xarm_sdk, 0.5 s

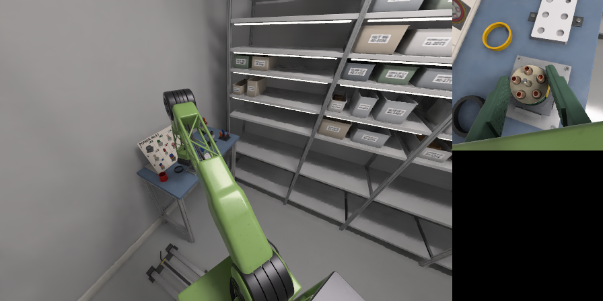R 966 -148 74, 56 -41 -72, -59 -80 0, 49. Base. Camera 12 148 939, 66 -43 -61, -54 -84 0
arm.set_servo_cartesian([965.8, -147.7, 74.2, -179.8, -43.8, -36.6])
arm.set_gripper_position(403)
base.move(0.0, 0.0, 0.0)

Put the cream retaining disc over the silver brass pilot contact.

arm.set_servo_cartesian([965.1, -147.1, 71.1, -179.9, -43.4, -36.5])
arm.set_gripper_position(503)
base.move(-0.1, -0.1, 0.0)
